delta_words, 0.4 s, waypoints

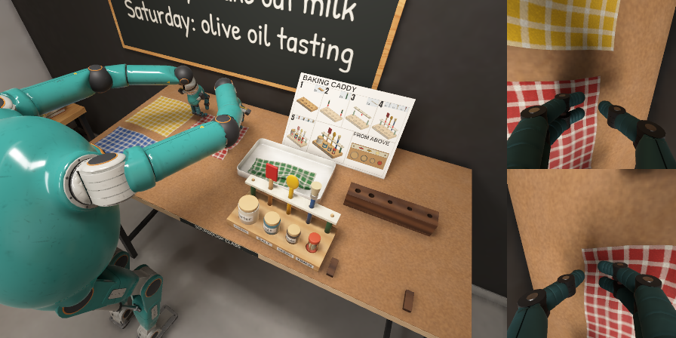R -61 780 1053, 19 92 34, -42 40 -82, 17, tips 0 -18 146, 12 16 147, -12 17 147. L -224 778 1144, 20 92 35, 43 -40 81, 17, tips 0 18 146, 12 -16 147, -12 -16 147. Base. Camera 828, 0 71 70, 100 0 0

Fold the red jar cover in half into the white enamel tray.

R left 46 up 14 near 88 tipnear 20 tipleft 12 open 26t500487500i500514500m500513500 L left 52 up 14 near 86 tipnear 20 tipleft 11 open 27t500513500i500486500m500486500
